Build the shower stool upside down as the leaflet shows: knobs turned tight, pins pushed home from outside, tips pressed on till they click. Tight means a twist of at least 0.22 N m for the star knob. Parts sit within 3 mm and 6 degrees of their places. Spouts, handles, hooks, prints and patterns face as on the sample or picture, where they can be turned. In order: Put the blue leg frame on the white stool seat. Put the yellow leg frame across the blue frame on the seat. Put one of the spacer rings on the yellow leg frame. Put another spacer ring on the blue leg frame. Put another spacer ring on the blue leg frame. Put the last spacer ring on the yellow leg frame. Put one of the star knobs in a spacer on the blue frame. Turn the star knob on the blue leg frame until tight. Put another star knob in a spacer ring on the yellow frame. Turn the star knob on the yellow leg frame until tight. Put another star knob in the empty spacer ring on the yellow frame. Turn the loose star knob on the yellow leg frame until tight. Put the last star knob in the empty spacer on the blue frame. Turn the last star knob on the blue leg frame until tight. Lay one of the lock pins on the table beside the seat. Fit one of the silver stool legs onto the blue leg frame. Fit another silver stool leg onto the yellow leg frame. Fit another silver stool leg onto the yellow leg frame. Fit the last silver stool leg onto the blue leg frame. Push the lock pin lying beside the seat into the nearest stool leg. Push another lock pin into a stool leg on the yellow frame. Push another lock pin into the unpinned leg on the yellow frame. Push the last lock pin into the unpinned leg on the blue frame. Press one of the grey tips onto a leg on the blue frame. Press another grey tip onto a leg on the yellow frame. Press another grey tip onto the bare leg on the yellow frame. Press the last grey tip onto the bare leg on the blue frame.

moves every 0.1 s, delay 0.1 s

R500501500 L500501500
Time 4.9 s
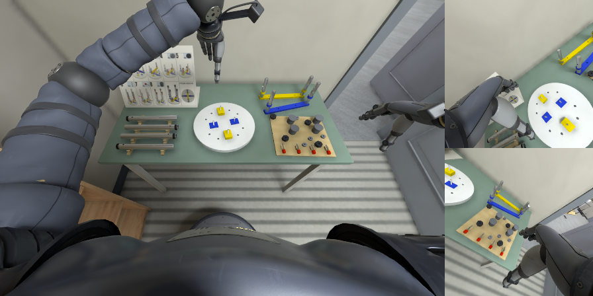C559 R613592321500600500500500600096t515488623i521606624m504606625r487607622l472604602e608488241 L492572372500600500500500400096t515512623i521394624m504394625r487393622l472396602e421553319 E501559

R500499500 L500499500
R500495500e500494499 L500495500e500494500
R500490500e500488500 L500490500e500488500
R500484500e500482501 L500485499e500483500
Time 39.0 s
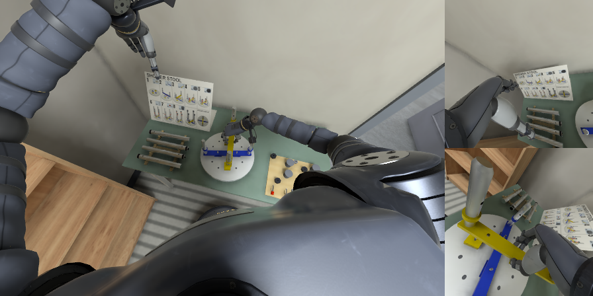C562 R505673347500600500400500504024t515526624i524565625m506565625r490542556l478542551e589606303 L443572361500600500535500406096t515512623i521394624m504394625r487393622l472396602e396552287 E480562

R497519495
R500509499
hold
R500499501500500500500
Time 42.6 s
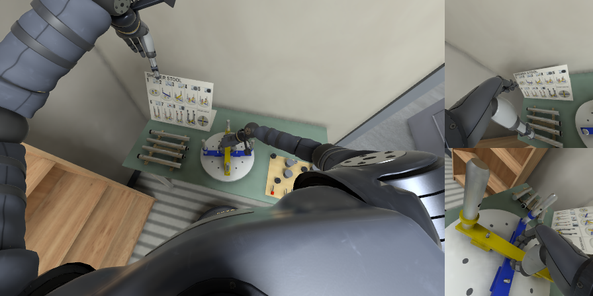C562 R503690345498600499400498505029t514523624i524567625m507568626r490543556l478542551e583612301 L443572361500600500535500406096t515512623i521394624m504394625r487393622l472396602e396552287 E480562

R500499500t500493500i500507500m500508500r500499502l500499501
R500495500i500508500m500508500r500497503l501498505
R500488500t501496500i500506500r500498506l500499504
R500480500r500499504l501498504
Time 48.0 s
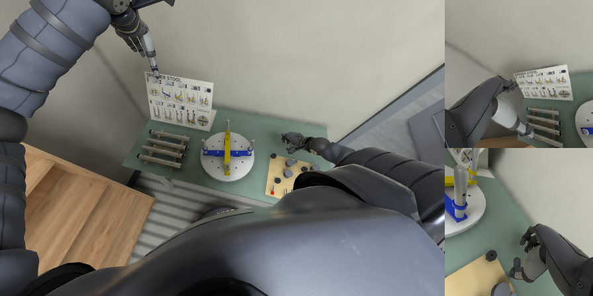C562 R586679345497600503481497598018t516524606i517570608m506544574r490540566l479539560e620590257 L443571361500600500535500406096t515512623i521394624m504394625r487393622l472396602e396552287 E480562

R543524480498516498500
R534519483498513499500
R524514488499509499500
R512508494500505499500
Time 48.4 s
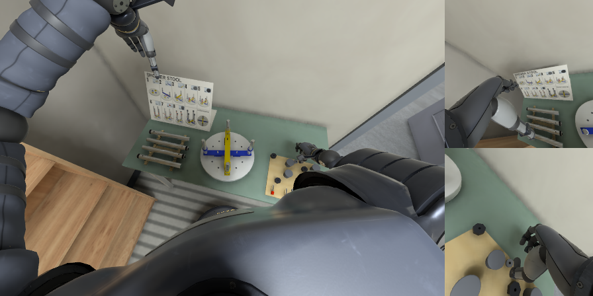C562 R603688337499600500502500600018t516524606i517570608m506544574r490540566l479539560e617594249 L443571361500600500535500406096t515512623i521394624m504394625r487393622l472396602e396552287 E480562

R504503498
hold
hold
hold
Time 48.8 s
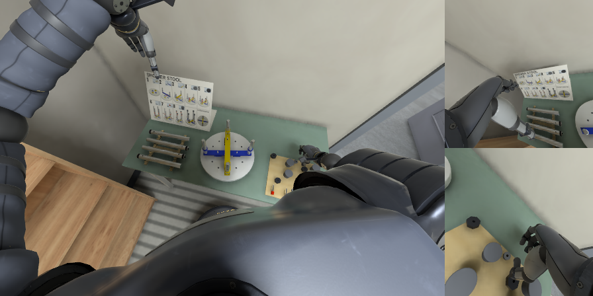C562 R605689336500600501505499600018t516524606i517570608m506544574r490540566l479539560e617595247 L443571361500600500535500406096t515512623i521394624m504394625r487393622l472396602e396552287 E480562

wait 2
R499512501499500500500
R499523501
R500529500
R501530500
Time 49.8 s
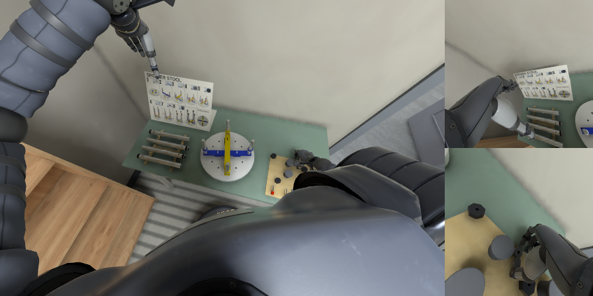C562 R605705336500600500506500600018t516524606i517570608m506544574r490540566l479539560e610604253 L443571361500600500535500406096t515512623i521394624m504394625r487393622l472396602e396552287 E480562

hold
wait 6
R500502500
R500503500
hold
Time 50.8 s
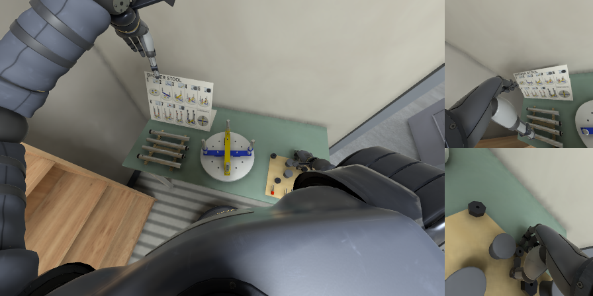C562 R605705336500600500506500600018t516523606i517570608m506544574r490540566l479539560e610604253 L443571361500600500535500406096t515512623i521394624m504394625r487393622l472396602e396552287 E480562

Rt501500501
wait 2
Rt501505501i501495500
Rt501505500
Ri501495500
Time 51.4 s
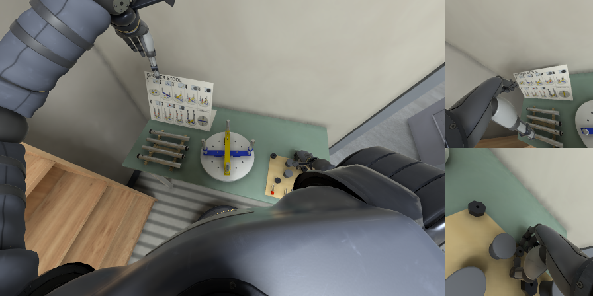C562 R605705336500600500506500600014t517526606i518567608m506544574r490540566l479539560e610604253 L443571362500600500535500406096t515512623i521394624m504394625r487393622l472396602e396552287 E480562

Ri500499500
hold
R500503499t500502500
Rt500503501
Rt500503501
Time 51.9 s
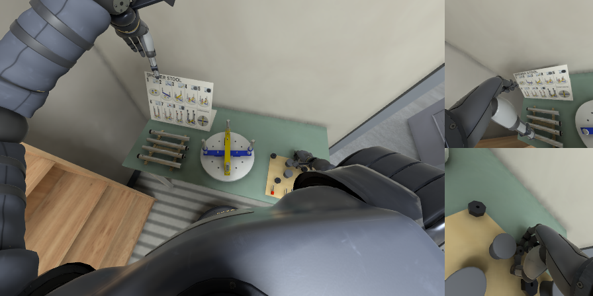C562 R605705336500600500506500600011t517529606i518566608m506544574r490540566l479539560e610604253 L443571362500600500535500406096t515512623i521394624m504394625r487393622l472396602e396552287 E480562

Rt500503501
Rt500503500
hold
hold
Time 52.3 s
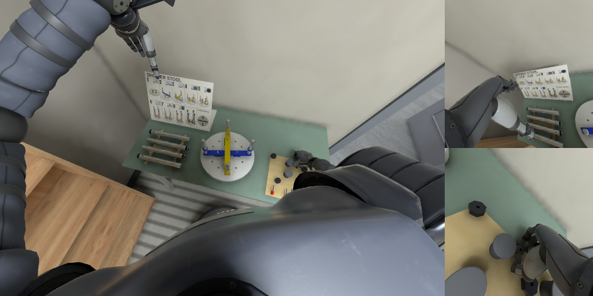C562 R605705336500600500506500600009t517532606i518566608m506544574r490540566l479539560e610604253 L443571362500600500535500406096t515512623i521394624m504394625r487393622l472396602e396552287 E480562

hold
Rt501500500i500497499m500500499
Rt501503499i501494497m500500497r500500497l500500498
R500502500t501505498i501491496l501500497
Rm500500497r500500497
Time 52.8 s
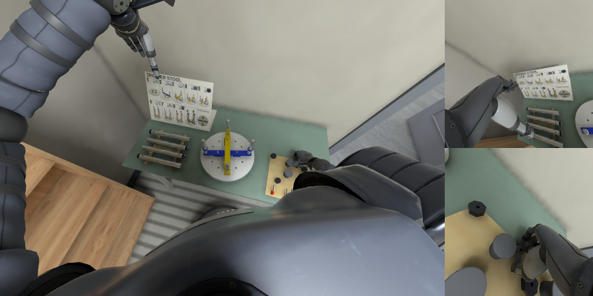C562 R605705336500600500506500600007t518532605i518566608m506544573r490540565l479539559e610604253 L443571361500600500535500406096t515512623i521394624m504394625r487393622l472396602e396552287 E480562

Rm500500497r500500497l501501497
Rt500505499m500500497r500500497
Rt500505498m500500497r500500497l500500498
Rm500500497r500500497l500500498
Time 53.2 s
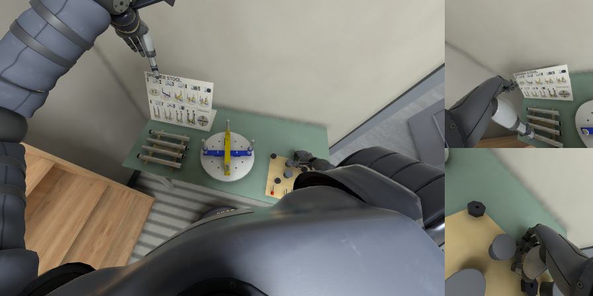C562 R605705336500600500506500600006t518533605i518564608m506544569r490540561l479540555e610605253 L443571361500600500535500406096t515512623i521394624m504394625r487393622l472396602e396552287 E480562

R500499500
R500494500m500500497r500501497l500501498
R500487500
R500480500t500506498i501492497m500500497l500501498
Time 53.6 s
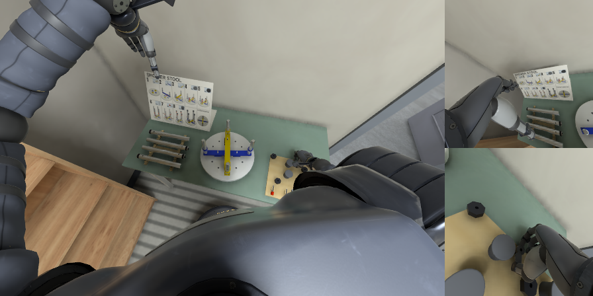C562 R605704336500600500506500600006t518533605i518564607m506544565r490540558l479540553e611603252 L443571361500600500535500406096t515512623i521394624m504394625r487393622l472396602e396552287 E480562

R495471499500498500500
R487462499501494500500m500501498r499501499l500501499
R477459498502489500500
R466463496503485499500
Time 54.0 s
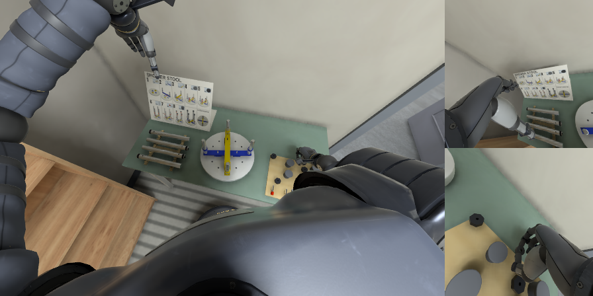C562 R601690336500600501500499600006t517533606i518563607m506545563r490541556l478541551e617594248 L443571361500600500535500406096t515512623i521394624m504394625r487393622l472396602e396552287 E480562

R460467496503483499500t501507497r500502499
R458469496503482499500
R457471496503481499500
R455475496503481500500
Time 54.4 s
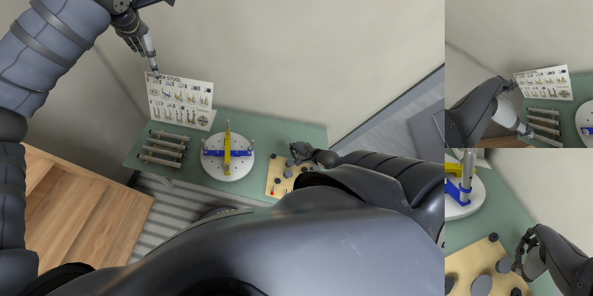C562 R584675334501600506475495597006t518533606i518563607m506545562r490543556l478542551e622586247 L443571361500600500535500406096t515512623i521394624m504394625r487393622l472396602e396552287 E480562

R453478497502481500500
R451480497502481499500
R449484497501482499500
R447487497500482499500
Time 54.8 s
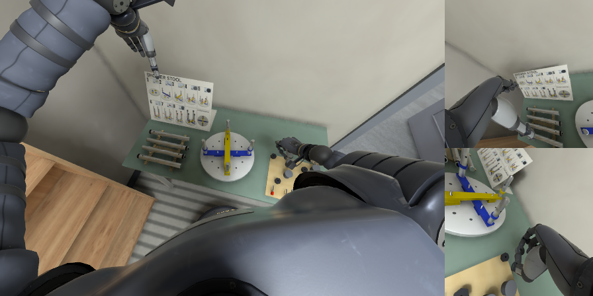C562 R564665333501600509449492585006t518533606i518563607m506545562r490543556l478542551e624584256 L443571361500600500535500406096t515512623i521394624m504394625r487393622l472396602e396552287 E480562

R446491497500482499500
R446494497500482499500
R446498496499483499500
R446501496498483499500
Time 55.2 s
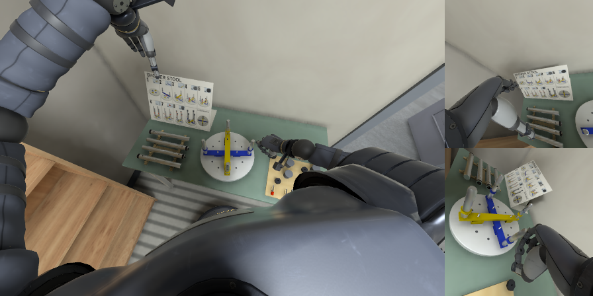C562 R541661331501600510428494569006t518533606i518563607m506545562r490543556l478542551e620589270 L443571361500600500535500406096t515512623i521394624m504394625r487393622l472396602e396552287 E480562

R446506494497483500500
R447510493496483500500
R449516493495484500500
R451522493495485500500
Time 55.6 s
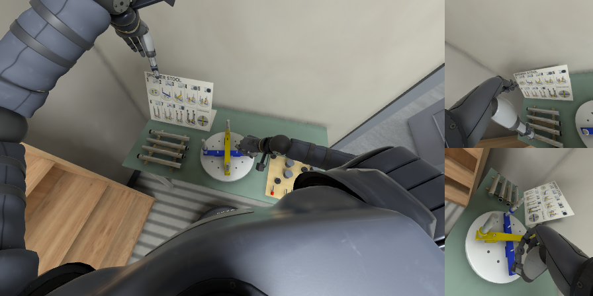C562 R518664328501600505413498549006t518533606i518563607m506545562r490543556l478542551e608602281 L443571361500600500535500406096t515512623i521394624m504394625r487393622l472396602e396552287 E480562

R460528494496488500500
R475534496498493501500
R488535498499497501500
R496531499
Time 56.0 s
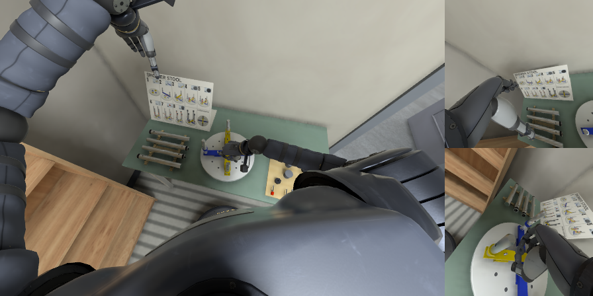C562 R504677325500600500407500536006t518533606i518563607m506545562r490543556l478542551e597612285 L444571361500600500535500406096t515512623i521394624m504394625r487393622l472396602e396552287 E480562

R500521499
R501510500
R500503500t500507497i501493498
hold
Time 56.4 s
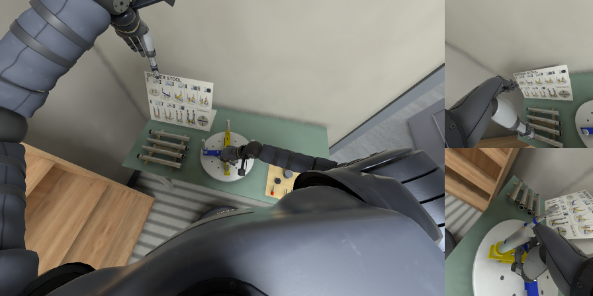C562 R503684325500600500407500536006t518533606i518563607m506545562r490543556l478542551e595613284 L443571361500600500535500406096t515512623i521394624m504394625r487393622l472396602e396552287 E480562

hold
hold
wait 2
R501502500
R501505500
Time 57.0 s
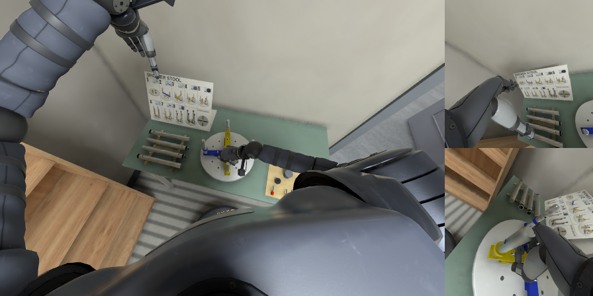C562 R503684325500600500407500536006t517533606i518563608m506545562r490543556l478542551e595613284 L443571361500600500535500406096t515512623i521394624m504394625r487393622l472396602e396552287 E480562

R501507499
R501507499
R501507500
R501507500
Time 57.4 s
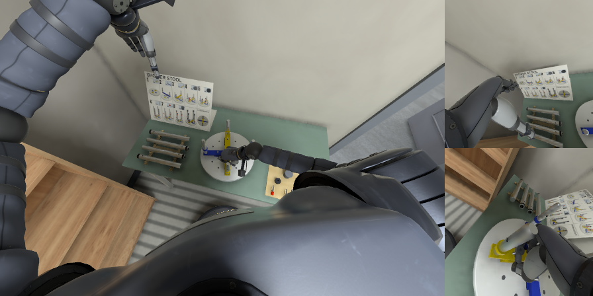C562 R504686325500600500407500536006t517533606i518563608m506545562r490543556l478542551e594613284 L443571361500600500535500406096t515512623i521394624m504394625r487393622l472396602e396552287 E480562

R500506500
R500506499
R500507499
R501507500
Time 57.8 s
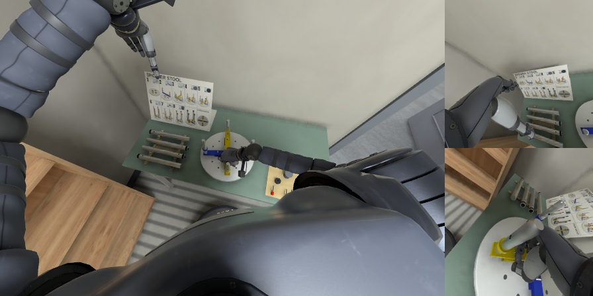C562 R504688325500600500407500536006t517533606i518563608m506545562r490543556l478542551e594614284 L443571361500600500535500406096t515512623i521394624m504394625r487393622l472396602e396552287 E480562

R501507500
R500506500
R500507500
R500506500
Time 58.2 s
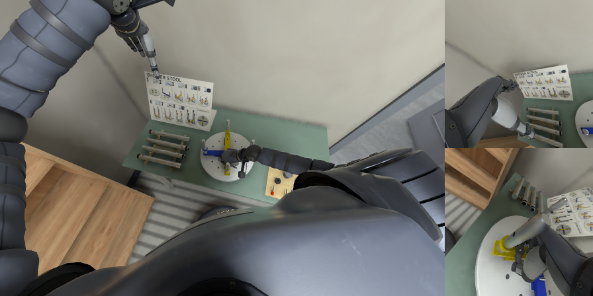C562 R504691325500600500407500536006t517533606i518563608m506545562r490543556l478542551e593615284 L443571361500600500535500406096t515512623i521394624m504394625r487393622l472396602e396552287 E480562

R500504500
hold
hold
R500502500t500505497i501495498
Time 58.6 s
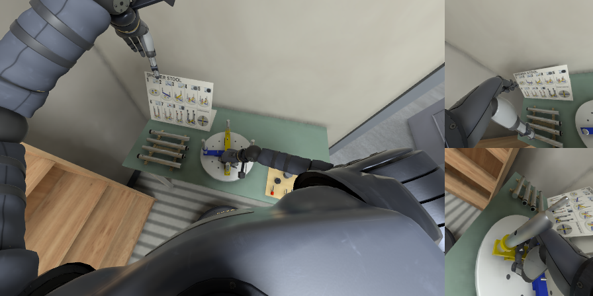C562 R504692325500600500407500536006t517533606i518563608m506545562r490543556l478542551e593615284 L443571361500600500535500406096t515512623i521394624m504394625r487393622l472396602e396552287 E480562

Rt500502500i500499500
Rt500499500i500501500
Rt500498500i500502500
Rt500497500i500504500
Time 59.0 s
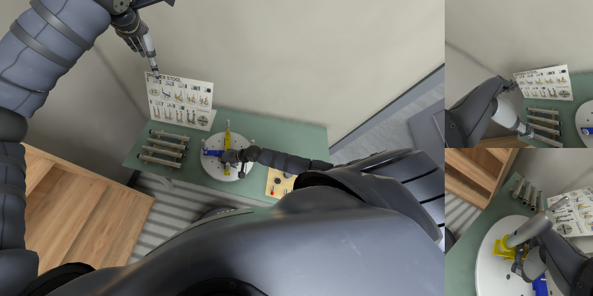C562 R504692325500600500407500536009t517531606i518564607m506545562r490543556l478542551e593615284 L443571361500600500535500406096t515512623i521394624m504394625r487393622l472396602e396552287 E480562

Rt500495501i499505500m500500501
Rt500494501i499507501m500499505r500499502l500500503
R500499500t500495500i499506501m500499506r500498506l500499504
R500487501i499505501m500500506r500498504l501498506
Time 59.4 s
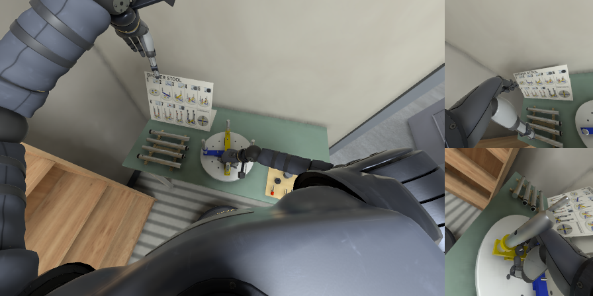C562 R504692325500600500407500536016t517525607i517569607m506544565r490542557l478542552e593615284 L443571361500600500535500406096t515512623i521394624m504394625r487393622l472396602e396552287 E480562

R503475503500502500500i500501500m500500506r500499506l500499503
R513472501500508500500i500499500m500500505r500499505
R523478497500514500500i500498500m500499504l500500502
R529489494500518500500
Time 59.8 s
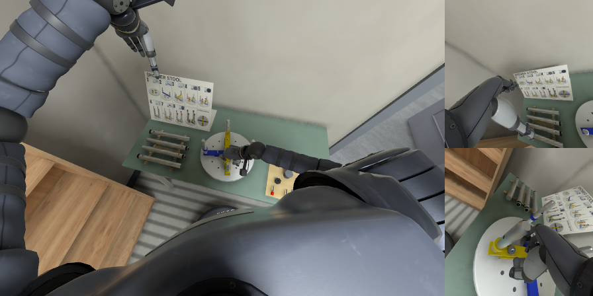C562 R509681325500600500411500546019t517523606i517571608m506544573r490540565l478540557e599611280 L443571361500600500535500406096t515512623i521394624m504394625r487393622l472396602e396552287 E480562

R530499493500519500500r500500501
R530504492500519499500r500500501
R529504493500519499500l501499501
R529504493500520500500
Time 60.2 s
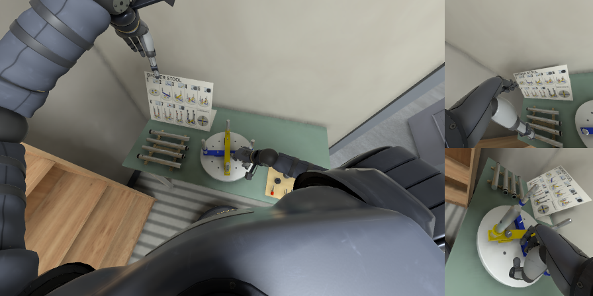C562 R520681323500600500425500566018t517524606i517570608m506543574r490540566l478540558e604610269 L443571361500600500535500406096t515512623i521394624m504394625r487393622l472396602e396552287 E480562

R530504492500520500500
R530504492500519500500
R530504492500519499500
R530504492500519499500
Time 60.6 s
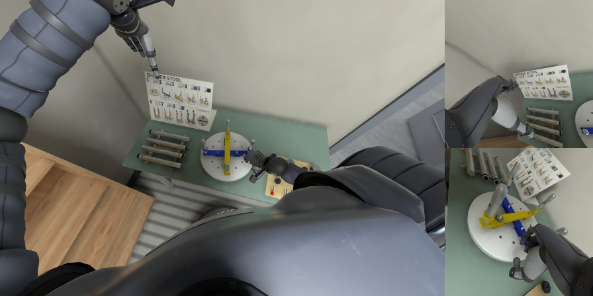C562 R533682320499600500447500585018t517524606i517570608m506543574r490540566l479539559e605609253 L443571361500600500535500406096t515512623i521394624m504394625r487393622l472396602e396552287 E480562

R530504492500519499500
R530505493500519500500
R530504493500519500500
R530504492500520499500
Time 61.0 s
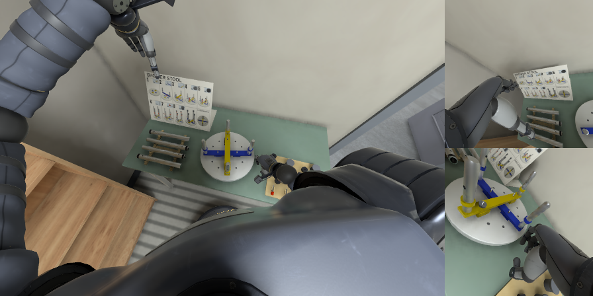C562 R548683316499600499477500597018t517524606i517570608m506543574r490540566l479539559e601608233 L443571361500600500535500406096t515512623i521394624m504394625r487393622l472396602e396552287 E480562

R530504492500520499500
R529504492500519499500
R529504493501519499500
R530504493500519500500
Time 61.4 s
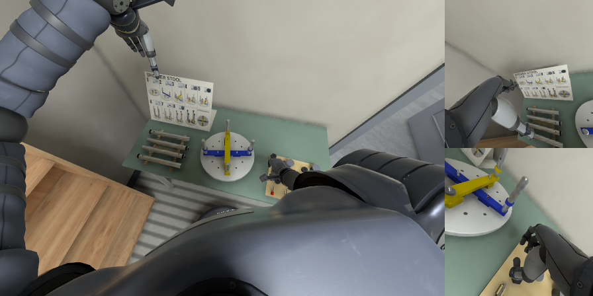C562 R561684313500600500506500600018t517524606i517570608m506543574r490540566l479539559e593608221 L443571361500600500535500406096t515512623i521394624m504394625r487393622l472396602e396552287 E480562

R530504493500519500500
R530504492500519500500
R530504492500520499500e485501488
R530504492500520499500e493500493
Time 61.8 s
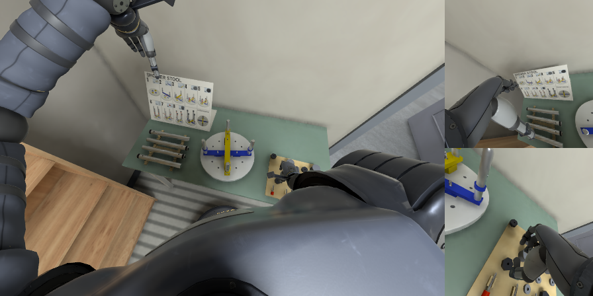C562 R574685310499600500534500594018t517524606i517570608m506543574r490540566l479539559e586608214 L443571361500600500535500406096t515512623i521394624m504394625r487393622l472396602e396552287 E480562

R529504493500519499500e499498497
R530504493500519500500e501498498
R530504493500519500500e503498500
R530504492500519500500e504499501
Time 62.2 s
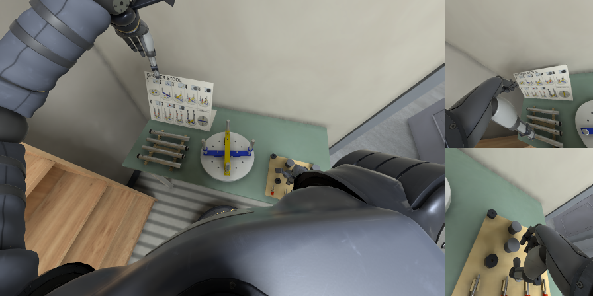C562 R585687308499600500556500583018t517524606i517570608m506543574r490540566l479539559e586608213 L443571361500600500535500406096t515512623i521394624m504394625r487393622l472396602e396552287 E480562

R530503493500519500500e498501501
R530503493500519499500e497503502
R529503493500520499500e503501505
R530504493500519500500e504502505
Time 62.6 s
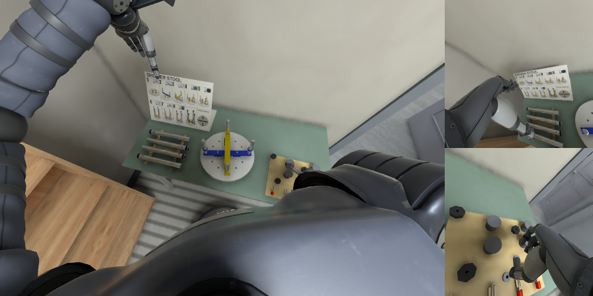C562 R600688304500600500580500560018t517524606i517570608m506543574r490540566l479539559e587608215 L444571361500600500535500406096t515512623i521394624m504394625r487393622l472396602e396552287 E480562

R530504493499519500500e498505505
R530504493499519500500e494508505
R529503493500519500500e494508506
R525503493500517499500e496507506
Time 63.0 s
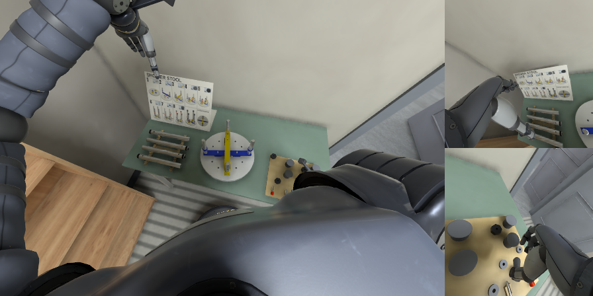C562 R613689301499600500593501536018t517524606i517570608m506543574r490540566l479539559e585611217 L443571361500600500535500406096t515512623i521394624m504394625r487393622l472396602e396552287 E480562

R520502495500514499500e497506506
R519503495500512500500
R516503496500510500500
R510502497499506500500
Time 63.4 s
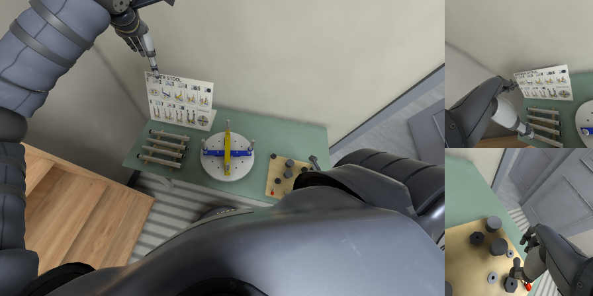C562 R620689299499600500598501519018t517524606i517570608m506543574r490540566l479539559e584612219 L443571361500600500535500406096t515512623i521394624m504394625r487393622l472396602e396552287 E480562

hold
hold
hold
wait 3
R502497511498499504500
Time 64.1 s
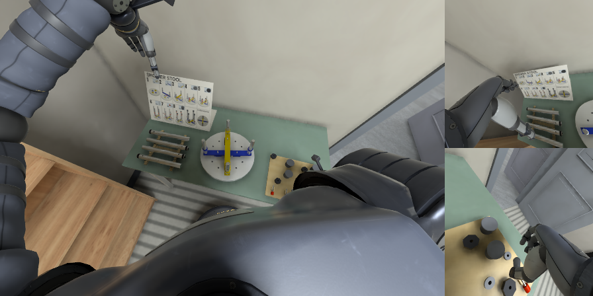C562 R622690299499600500599501516018t517524606i517570608m506543574r490540566l479539559e584613220 L443571361500600500535500406096t515512623i521394624m504394625r487393622l472396602e396552287 E480562

R503494523496497508500
R504490534494496513500
R504489539492495516500
R504487542491495517500
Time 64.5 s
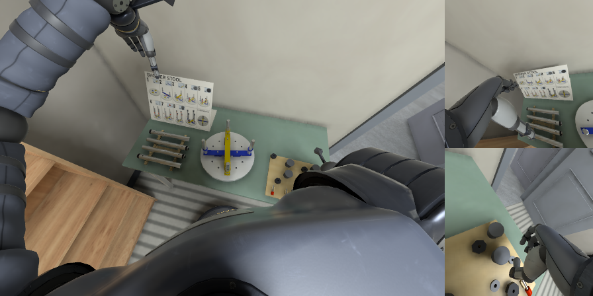C562 R622686309486599493597516520018t517524606i517570608m506543574r490540566l479539559e594614233 L443571361500600500535500406096t515512623i521394624m504394625r487393622l472396602e396552287 E480562

R504487542491495516500
R504487543491494516500
R504488543492494517500
R505488544493494517500
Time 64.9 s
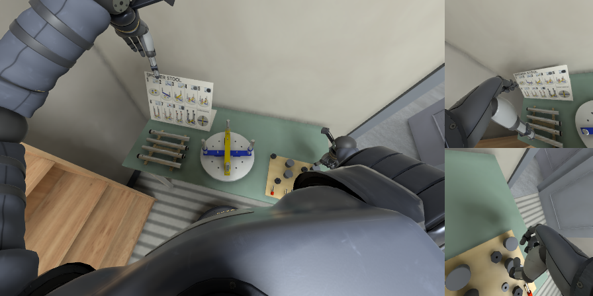C562 R623681324466592479590538523018t517524606i517570608m506543574r490540566l479539559e601613250 L443571361500600500535500406096t515512623i521394624m504394625r487393622l472396602e396552287 E480562

R506488545494493517500
R508488546497492517500
R509490545501492516500
R511492539507492514500
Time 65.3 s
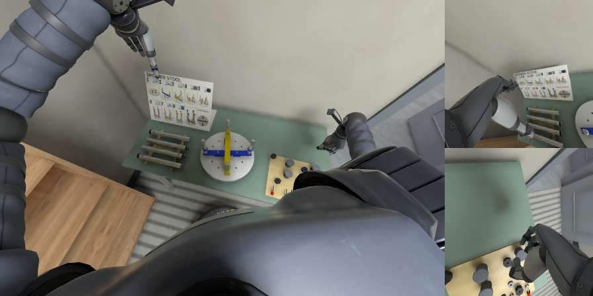C562 R625674346445577466572564529018t517524606i517570608m506543574r490540566l479539559e604605284 L443571361500600500535500406096t515512623i521394624m504394625r487393622l472396602e396552287 E480562

R512495531511492511500
R509500516514490506500
R504503504516489503500
R498505492515488501500
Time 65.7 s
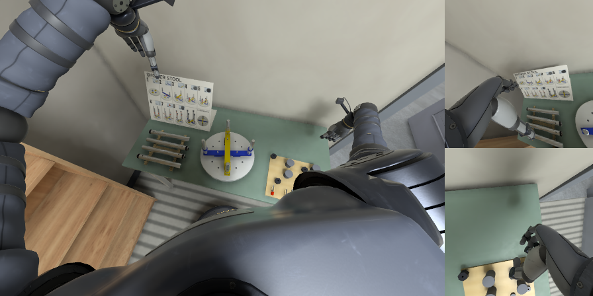C562 R628672357439573470557567548018t517524606i517570608m506543574r490540566l479539559e604601291 L443571361500600500535500406096t515512623i521394624m504394625r487393622l472396602e396552287 E480562

R493506484513486499500
R488507476512485498500
R486507472511485497500
R484508468510485496500
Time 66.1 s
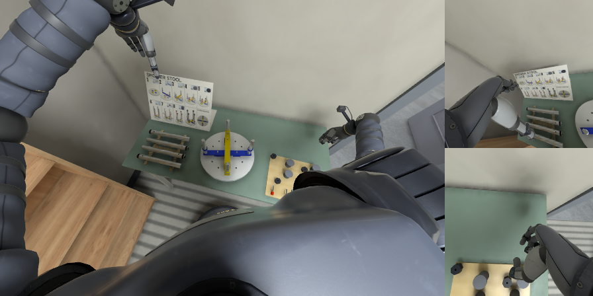C562 R626674351445579473546556569018t517524606i517570608m506543574r490540566l479539559e605607279 L443571361500600500535500406096t515512623i521394624m504394625r487393622l472396602e396552287 E480562

R482508466510484496500
R481508464509483495500
R480508463509484495500
R480508462509484495500
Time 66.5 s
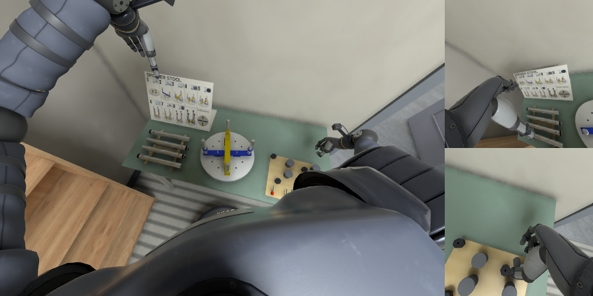C562 R618678335459587473529541587018t517524606i517570608m506543574r490540566l479539559e601613252 L443571361500600500535500406096t515512623i521394624m504394625r487393622l472396602e396552287 E480562

R480508462509484495500
R480508462508483495500
R480509462508483495500
R480509462509484495500
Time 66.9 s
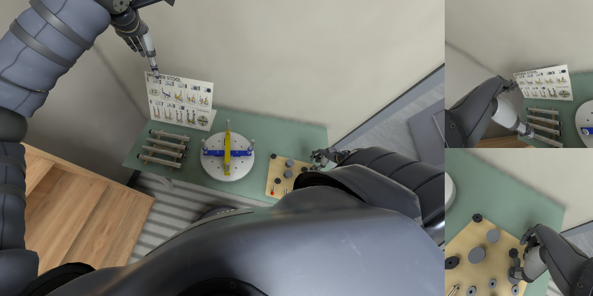C562 R611681321471593476512528595018t517524606i517570608m506543574r490540566l479539559e597613237 L443571361500600500535500406096t515512623i521394624m504394625r487393622l472396602e396552287 E480562

R480509462509484495500
R480509462509484495500
R480509462508483495500
R481509462508483494500
